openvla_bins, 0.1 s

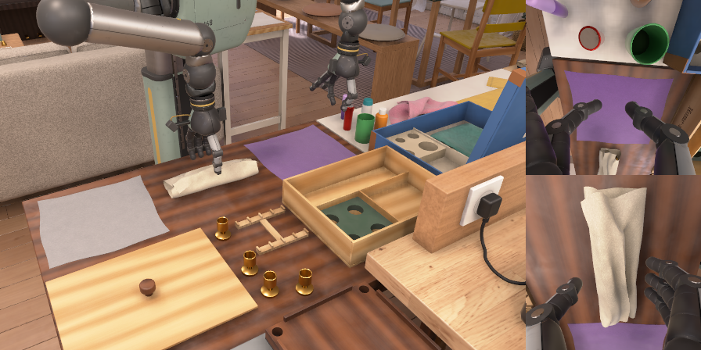R -140 -40 1220, 3 86 51, -51 -42 75, 84, tips 0 -51 145, 23 51 147, 0 50 147, -23 50 147. L 221 -212 1376, -8 86 51, 51 47 -72, 30, tips 0 25 144, 23 -102 129, 0 -23 147, -23 -102 129. Base. Camera 1505, 0 -84 -55

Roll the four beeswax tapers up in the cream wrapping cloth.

127 128 129 125 128 128 177 128 128 128 128 128 128 128 128 128 128 128 128 128 128 128 128 128 128 61 128 128 128 128 128 128 128 128 128 128 128 128 128 128 128
